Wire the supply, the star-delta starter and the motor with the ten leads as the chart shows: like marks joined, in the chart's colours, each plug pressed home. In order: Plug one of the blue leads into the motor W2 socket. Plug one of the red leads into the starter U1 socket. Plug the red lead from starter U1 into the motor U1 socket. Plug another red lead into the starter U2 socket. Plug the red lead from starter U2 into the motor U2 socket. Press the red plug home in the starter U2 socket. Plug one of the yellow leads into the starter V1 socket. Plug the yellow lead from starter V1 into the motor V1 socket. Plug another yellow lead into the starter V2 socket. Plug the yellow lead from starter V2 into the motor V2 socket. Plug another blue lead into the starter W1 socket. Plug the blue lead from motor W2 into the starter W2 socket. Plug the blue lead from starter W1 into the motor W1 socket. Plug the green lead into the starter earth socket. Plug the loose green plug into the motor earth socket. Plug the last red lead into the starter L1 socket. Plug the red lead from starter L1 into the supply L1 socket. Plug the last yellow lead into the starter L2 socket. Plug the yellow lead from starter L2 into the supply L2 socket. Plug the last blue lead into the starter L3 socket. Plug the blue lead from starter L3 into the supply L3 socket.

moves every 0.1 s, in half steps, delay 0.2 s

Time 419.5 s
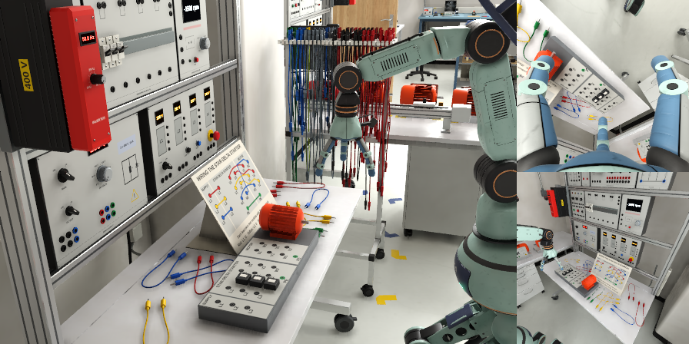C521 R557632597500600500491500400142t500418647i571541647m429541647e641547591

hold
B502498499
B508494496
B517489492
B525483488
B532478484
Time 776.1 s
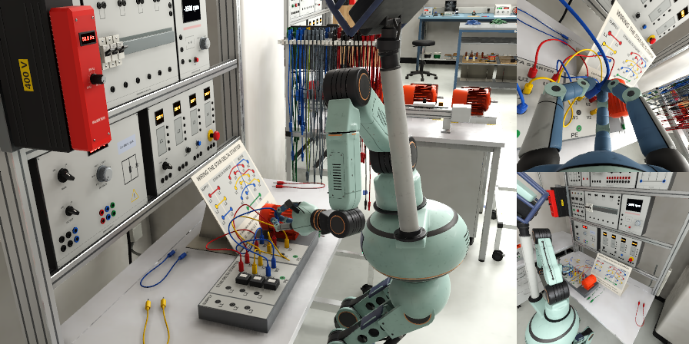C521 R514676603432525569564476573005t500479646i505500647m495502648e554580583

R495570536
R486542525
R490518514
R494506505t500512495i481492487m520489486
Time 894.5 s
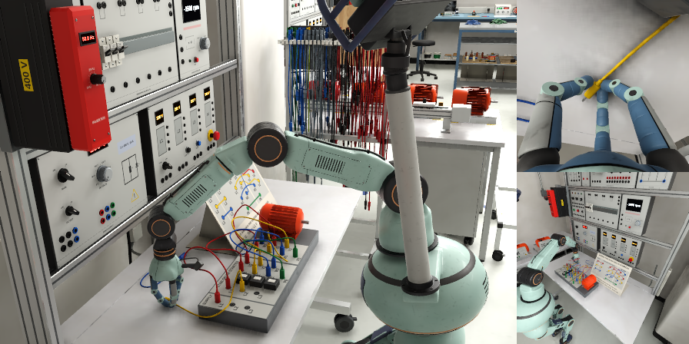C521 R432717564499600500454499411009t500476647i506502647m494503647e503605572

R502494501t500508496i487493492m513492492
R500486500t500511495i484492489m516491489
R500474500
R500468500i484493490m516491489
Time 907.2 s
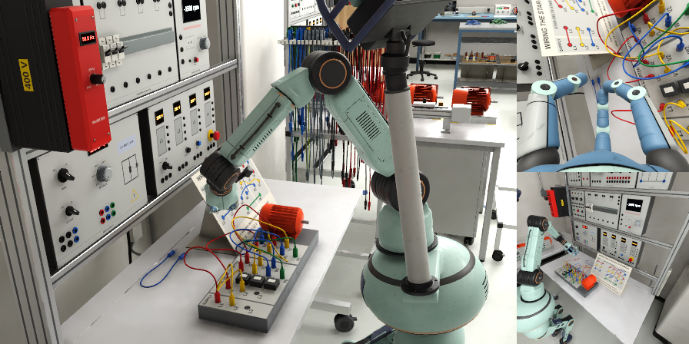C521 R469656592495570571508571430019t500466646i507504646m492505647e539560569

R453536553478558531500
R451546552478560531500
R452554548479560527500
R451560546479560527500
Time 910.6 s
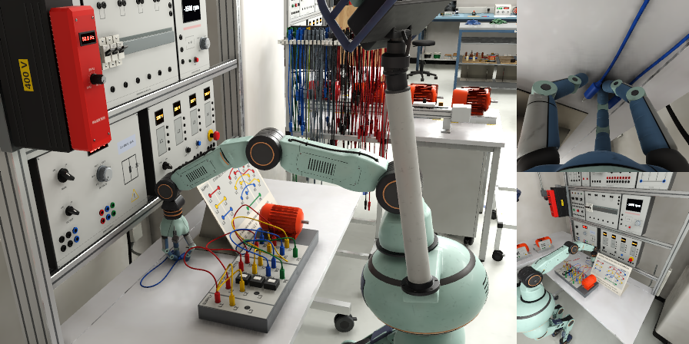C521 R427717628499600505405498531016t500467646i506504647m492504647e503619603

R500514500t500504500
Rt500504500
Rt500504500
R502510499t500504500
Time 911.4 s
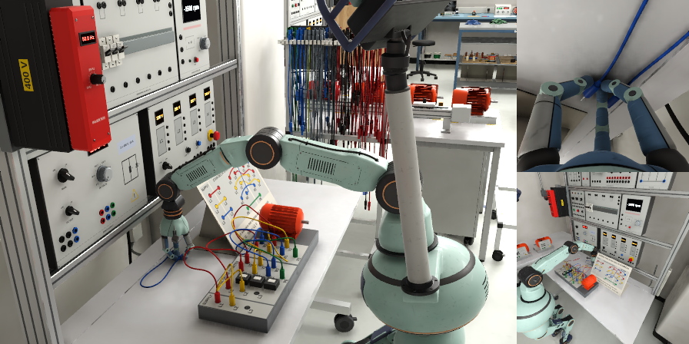C521 R427717628498600505405497531010t500475647i506502647m494502648e503618603

R500484500i484493490m518492489
R500474500t500509497
R500470500
R502468501
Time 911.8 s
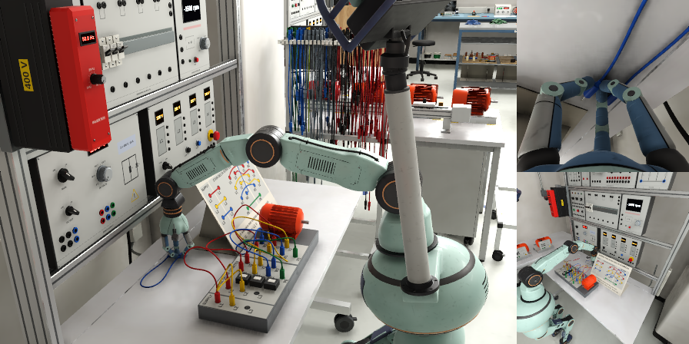C521 R427715628498600505405497532007t500477646i505500647m494501647e503617603

R500470500
R500480500i483494490
Rt500509496
hold
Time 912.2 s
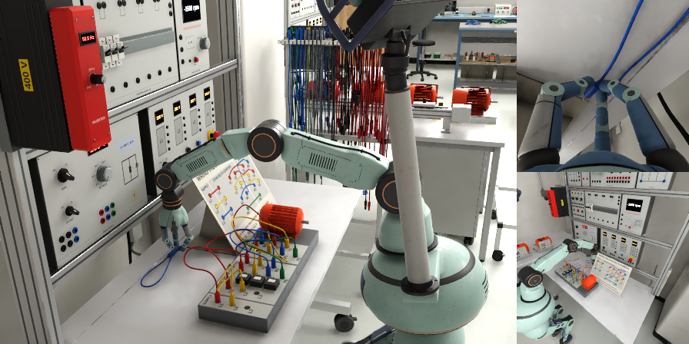C521 R427709628498600505405497532007t500477646i505500647m495501647e504612602

Rm518492489
R500494500t500511496i481492488m520490487
R501468498500502500500t500516493i476489482m525487481
R501436498i475489481m526487480
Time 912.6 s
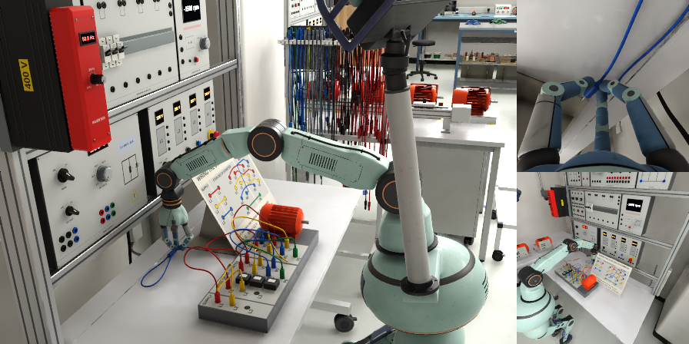C521 R427708628499600505405497532007t500477646i505500647m494501648e504612602

R502406499500504500500t500516492
R504386499499506502500
R509376498499506504500
R518370501500506506500t500516493
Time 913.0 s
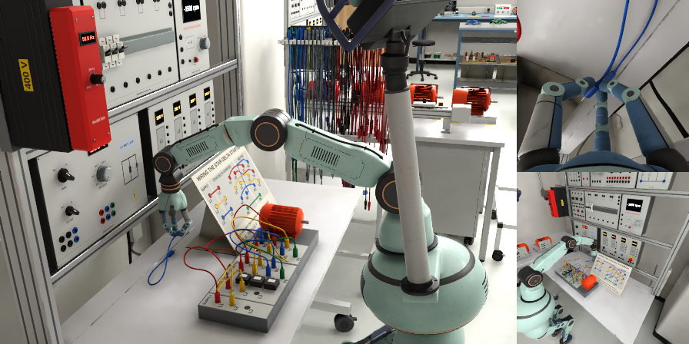C521 R427692628498600505406496534006t500478645i505499647m495501648e507604601

R551368505503506511500
R588366507503506518500
R618366510504506522500
R632366512505506526500
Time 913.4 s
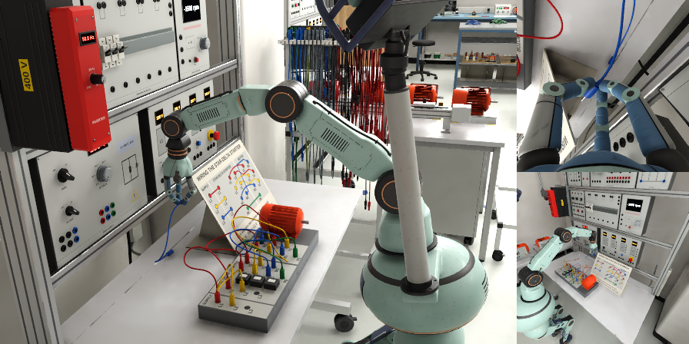C521 R438660629488599507409487539006t500478645i505499647m495501648e525575598

R624368512506508529500
R606368509508508529500
R568372504508506528500
R533372495505506526500
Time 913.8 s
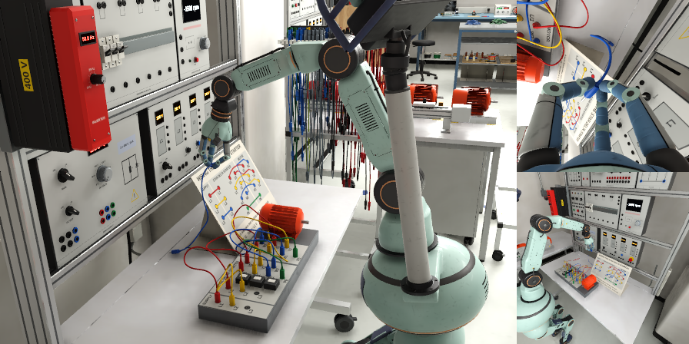C521 R464631632466593513417464542006t500478645i505499647m495501648e560550588

R510370486501506525500
R504370474499506523500
R502370459497506518500
R501372448492504514500
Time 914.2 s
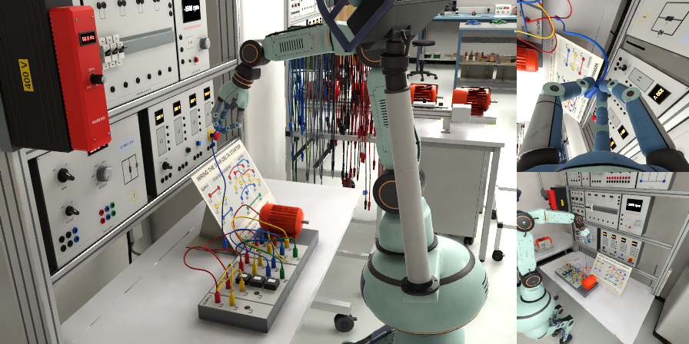C521 R468602629449585516427448545006t500478645i505499647m495501648e577546580

R498380437487504509500m526487480
R498390424486504504500
R499418412484502504500
R498446401480502503500
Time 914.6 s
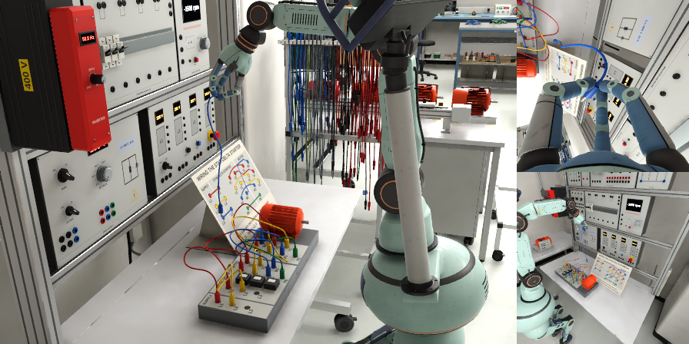C521 R468578617444582513433446551005t500478645i505499647m495501648e582545578

R498472389479502502500
R497492376477502501500
R500502368477500501500
R499504364475500499500
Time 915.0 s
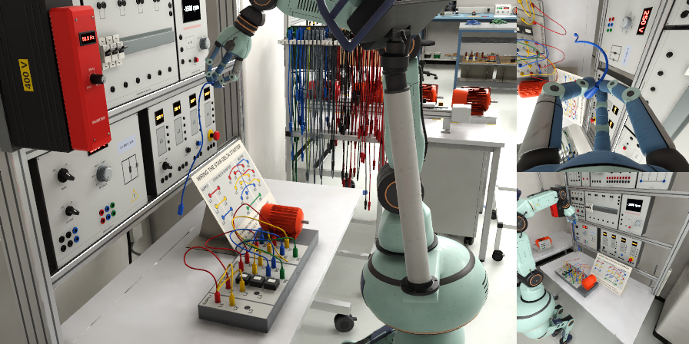C521 R469567591443582501435454561005t500478645i505499647m495501648e585545580

R499502364476500497500
R497504363476500495500
R499516364476500495500
R499530370478500496500
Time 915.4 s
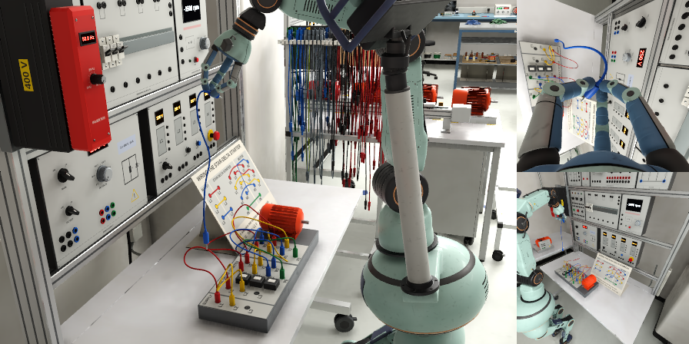C521 R469567561444582489436465568005t500478645i505499647m495501648e584545583

R499554383481500494500
R499578391483500495500
R499600406485502495500
R500614416487502494500
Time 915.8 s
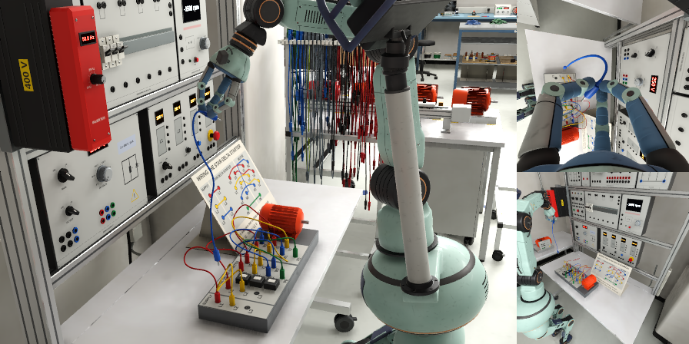C521 R470578535447582479435477573005t500478645i505499647m495501648e580545583

R500618429489502495500
R501618442489502495500
R502616457
R501612469494502498500
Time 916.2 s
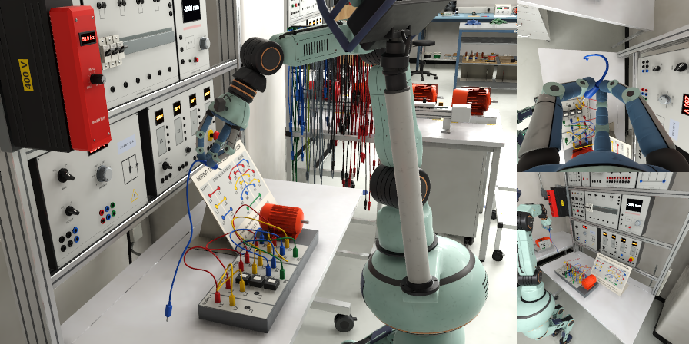C521 R470599521449582474437485576005t500478645i505499647m495501648e577546582

R499592481
R500570492
R501544498
R500520500
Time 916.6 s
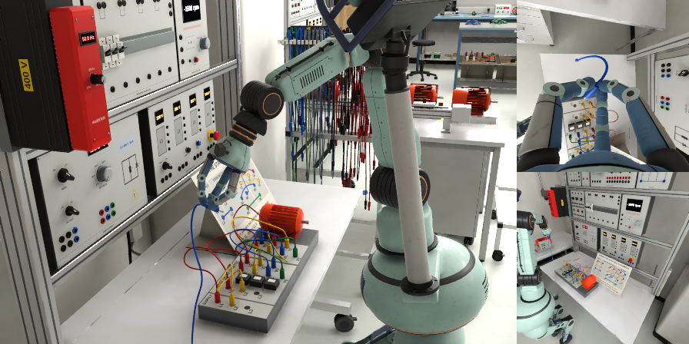C521 R470622515450582472437488577005t500478645i505499647m495501648e571547578

R500506500
hold
hold
hold
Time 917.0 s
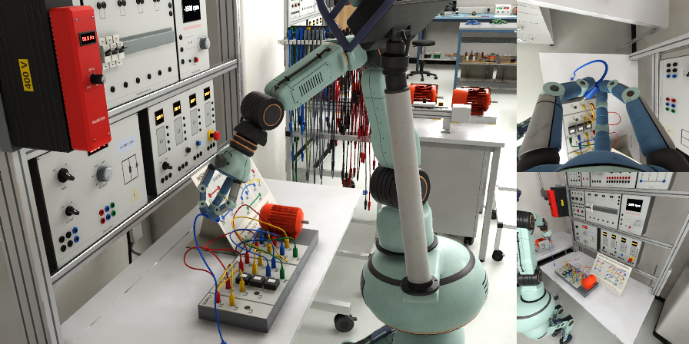C521 R470624515450582472437488577005t500478645i505499647m495501648e570547578

hold
hold
hold
hold
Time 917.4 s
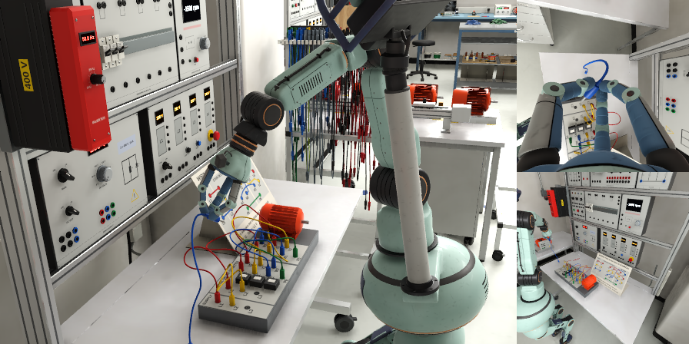C521 R470624515450582472437488577005t500478645i505499647m495501648e570547578

hold
hold
hold
hold
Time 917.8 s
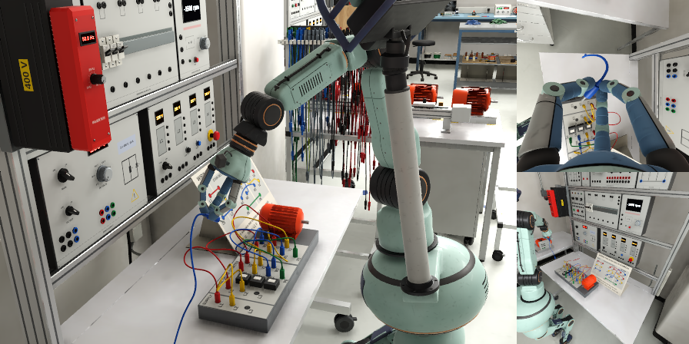C521 R470624515450582472437488577005t500478645i505499647m495501648e570547578

hold
hold
hold
hold
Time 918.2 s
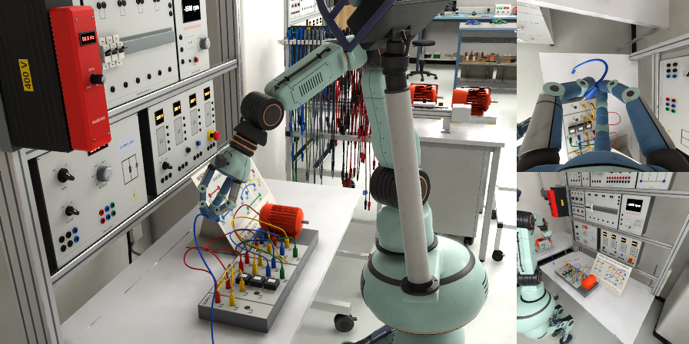C521 R470624515450582472437488577005t500478645i505499647m495501648e570547578

hold
R503508505509488498500
R509514513521476500500
R514520523533462501500
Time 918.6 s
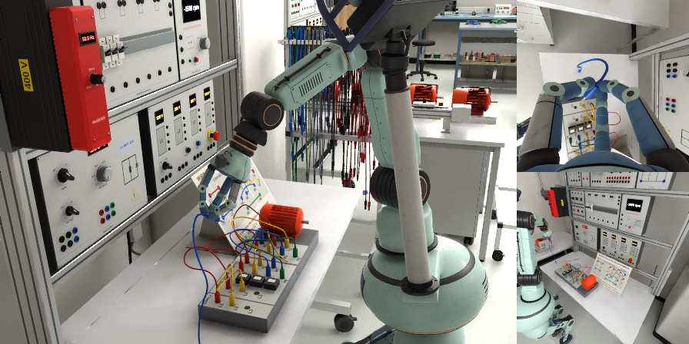C521 R470625515451583472434487574005t500478645i505499647m495501648e570547578

R517526528544450500500
R518530530547444497500
R518530530545442495500
R518528530544442492500
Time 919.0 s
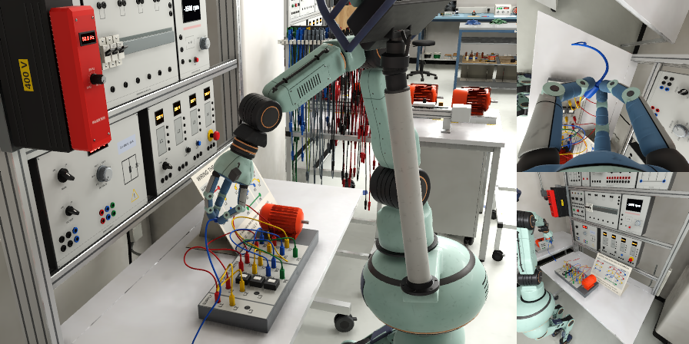C521 R474631521459589482414469540005t500478645i505499647m495501648e569547577

R518528530542442492500
R516528530541442489500
R519528529539442487500
R517528528540442485500
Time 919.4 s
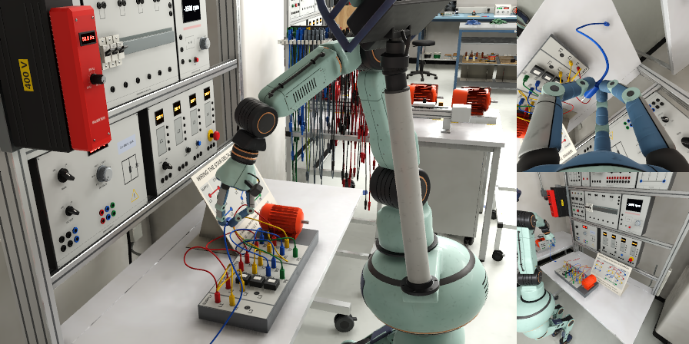C521 R478636528468595494406468495005t500478645i505499647m495501648e567548576

R517530528539440482500
R517530526537440480500
R518532524536442477500
R517534520535442475500
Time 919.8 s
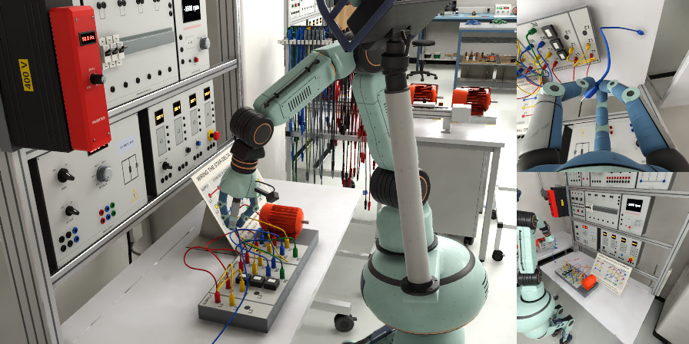C521 R482644535480597512420491441005t500478645i505499647m495501648e561549572

R516534517533442472500
R514536515534444470500
R514538510533442468500
R513538506531444465500
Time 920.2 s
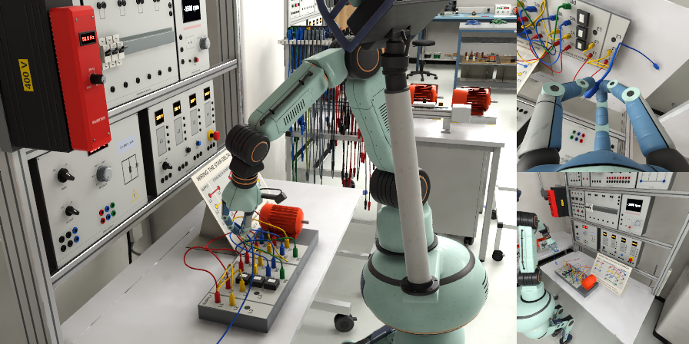C521 R485650540488595528449519416005t500478645i505499647m495501648e556551568

R515538506532446464500
R513540504532446464500
R512540503532446464500
R512538503530448461500
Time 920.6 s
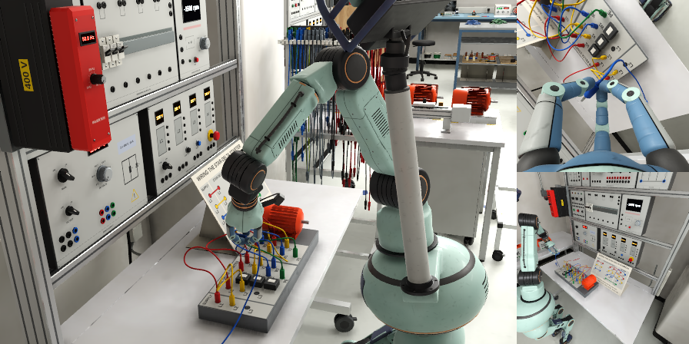C521 R489659542497586550503550414005t500478645i505499647m495501648e546558558

R514538502532450457500
R513540504532452455500
R512540503532454455500
R511538505532456455500
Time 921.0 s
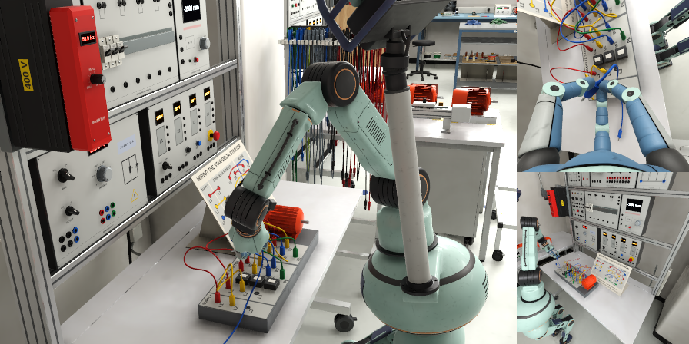C521 R492668543499572569550560438005t500478645i505499647m495501648e538566548

R511540505533456453500
R510540507536458450500
R510540507536460448500
R510540507536464448500
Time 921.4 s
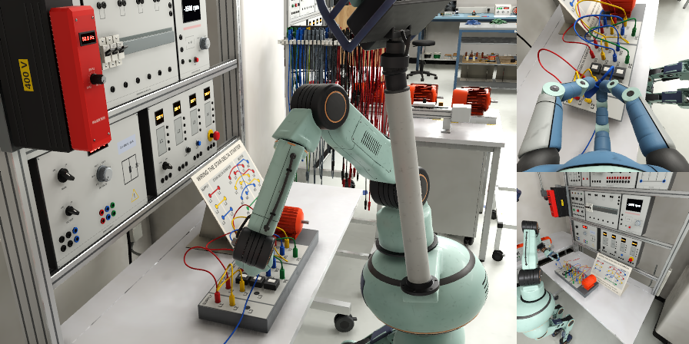C521 R494675545496553585585547475005t500478645i505499647m495501648e531577536

R509540511536468448500
R506540514537470446500
R505540518536472448500
R504546528533478453500
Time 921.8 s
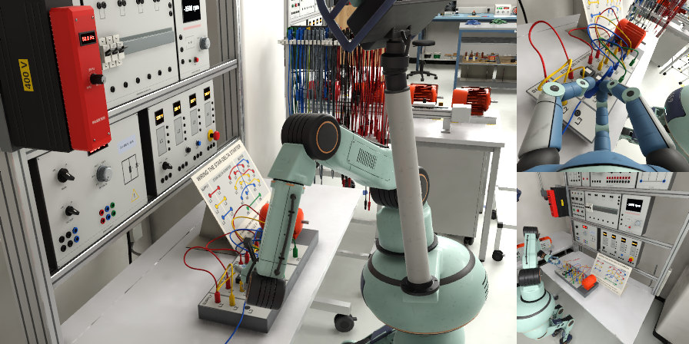C521 R495683547490533594599516504005t500478645i505499647m495501648e527587529

R501548538527486464500
R497542539515492479500
R497530532
R499516518500500500500
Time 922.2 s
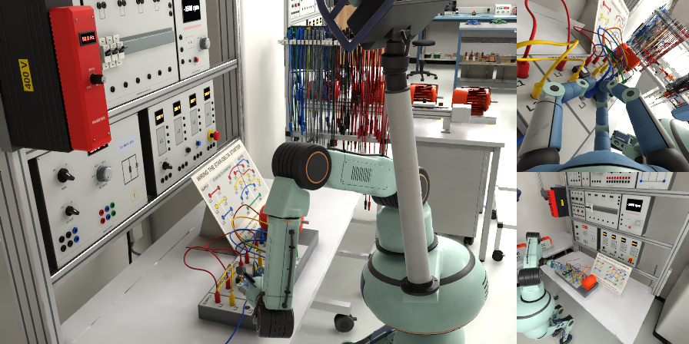C521 R495693555484514598596481519005t500478645i505499647m495501648e520604523

hold
R500502500
hold
hold
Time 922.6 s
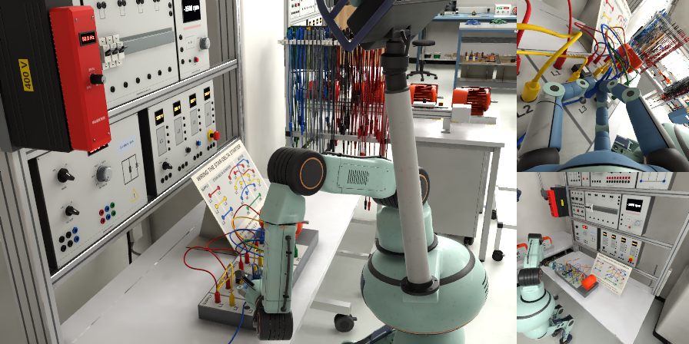C521 R495695557484514598596481519005t500478645i505499647m495501648e519606524

hold
R502508499
R505516497
R499512502
R492504506
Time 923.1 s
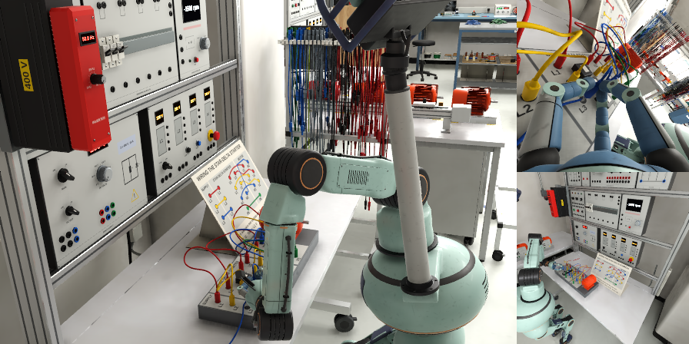C521 R495696557484514598596481519005t500478645i505499647m495501648e519606524

R489502509
R488502511
R488500513
R490498514
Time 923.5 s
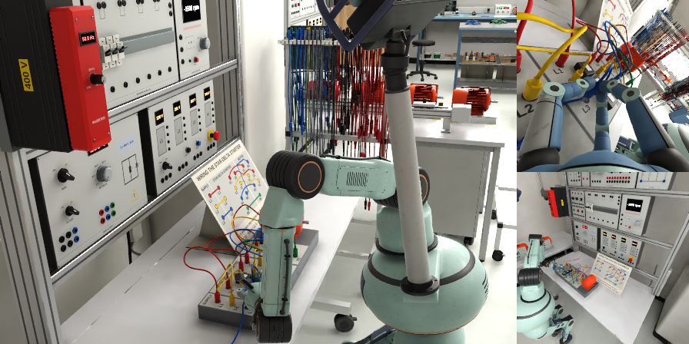C521 R494698559484514598596481519005t500478645i505499647m495501648e517608525

R500494506
R512492495
R514490489
R510488488
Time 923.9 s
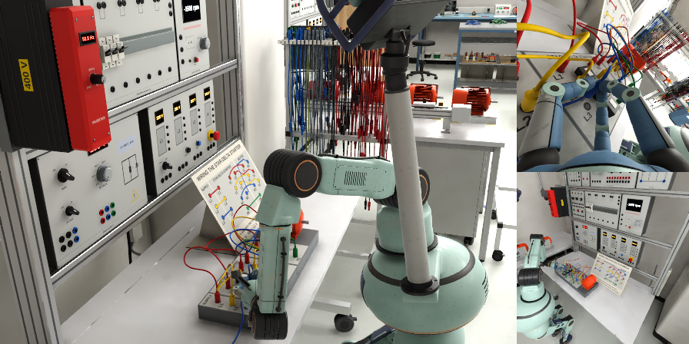C521 R492697561484514598596481519005t500478645i505499647m495501648e517607526

R504492493
hold
hold
hold
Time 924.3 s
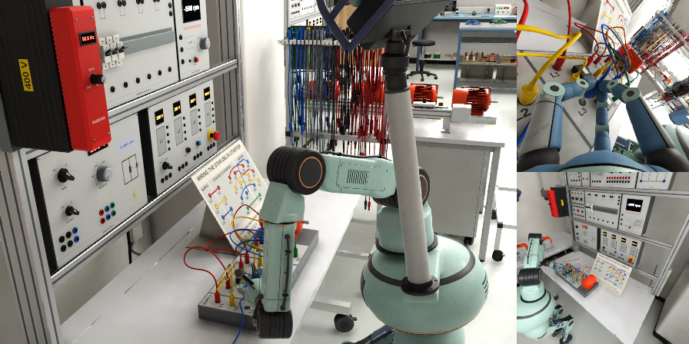C521 R494695559484514598596481519005t500478645i505499647m495501648e519605525

R507506506
R511512512
R507514512
R503510509
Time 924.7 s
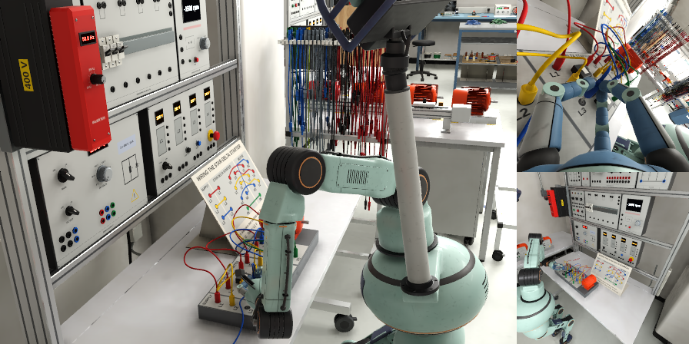C521 R495696559484514598596481519005t500478645i505499647m495501648e518606525

R501506504
R501504502
R500504500
R500504500
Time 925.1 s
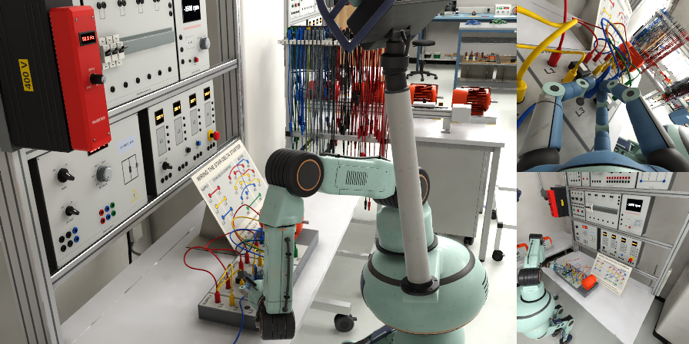C521 R496698561484514598596481519005t500478645i505499647m495501648e518607525

hold
hold
hold
R500502500t500521489i470486474m532484472
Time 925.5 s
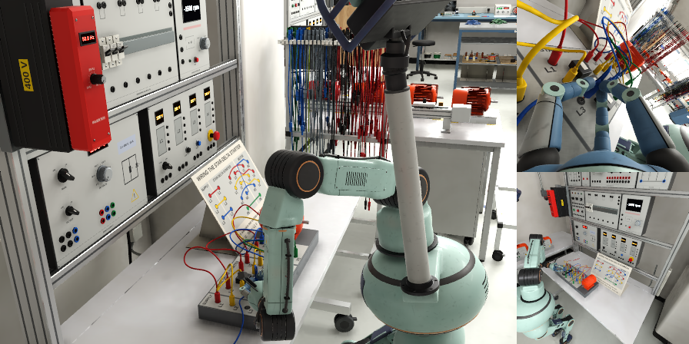C521 R496698561484514598596481519005t500478645i505499647m494501648e518608525

R501504498t500522488i468485472m533483470
R499504496m534483470
R499504496t500522488
R502506494
R500506492
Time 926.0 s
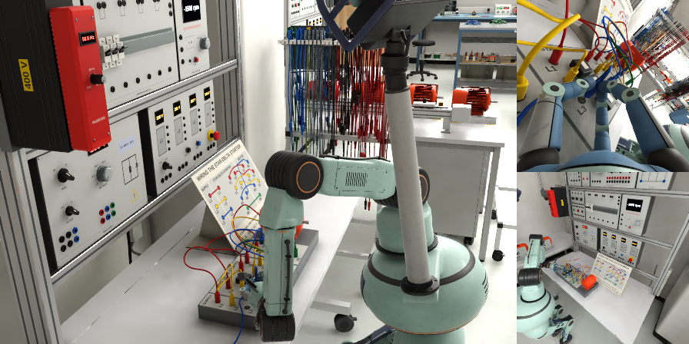C521 R496699561484514598596481519005t500479645i504499646m495501647e518608524

R500506492
R500504494498500499500
R501504498490500497500
R500502500482500497500
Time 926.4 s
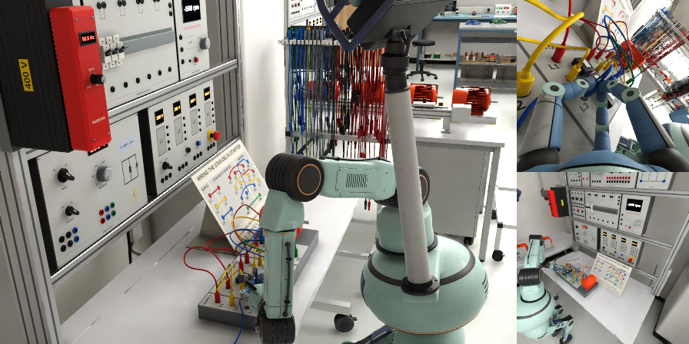C521 R496700559484514598596481519005t500479645i504499646m495501647e518609523

hold
hold
R500502500498500499500
hold
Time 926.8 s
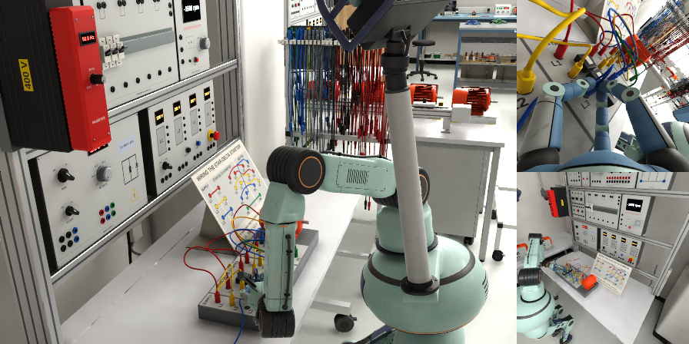C521 R496700559484522596596481520005t500479645i504499646m495501647e518605525

hold
Rt500524486i465484467m536481465
R499504498498500499500t500526485i464483464m538480462
R500508500492500498500t500527485i463483463m538480461
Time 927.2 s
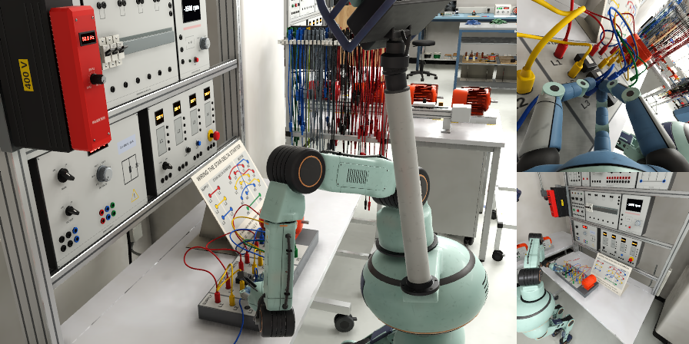C521 R496700559484522596596481520005t500479645i504499646m495501647e518605525

R499510502486500498500
R499514502
R500516500t500523487i465484467m535481466
R500512500t500520490i469486473m531483472
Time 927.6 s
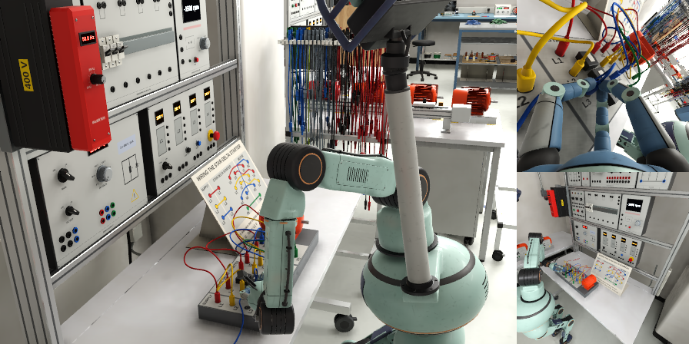C521 R496702560484528595596482521004t500480645i505499647m496501647e519603526

R500510500t500516493i473488479m527486478
Rt500512495i477491484m522488483
Rt500507497i481493488m517491488
Rt500503499i486496493m512494493
R499502504t500501500i488497495m509495495
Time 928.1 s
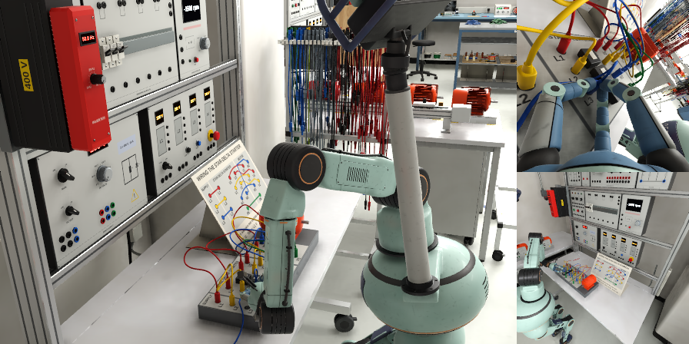C521 R496703559484528595596482521005t500480645i507500647m496501647e519604526

R499498504
hold
R499500504498500499500m511495494
Rt500503499
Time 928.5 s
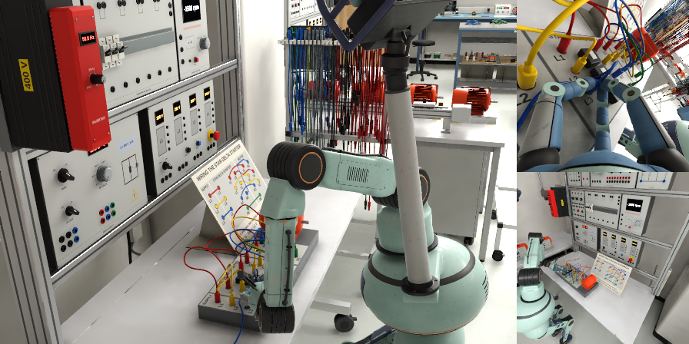C521 R496702559484529594596482522006t500479645i507500648m495502648e519603526

hold
Rt500488500i500504499m497503499
Rt500484499m495504499
Rt500485498m496503499
Rt500492500i500502499m499501499
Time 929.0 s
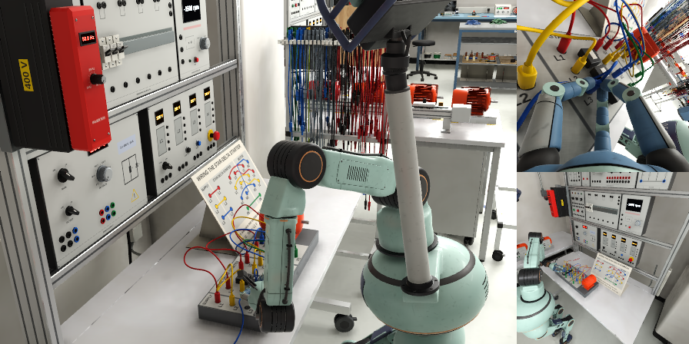C521 R496702559484529594596482522011t500473645i507501648m494503648e519602526

Rt500500502
Rt500503503
Rt500504501
hold
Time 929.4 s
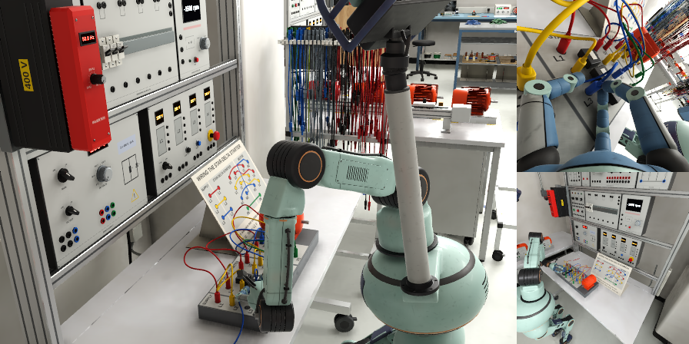C521 R496703560484529594596482522021t500463646i507504647m491505647e519603527

Rt500501500
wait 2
R503494490
R506484481
R506470473
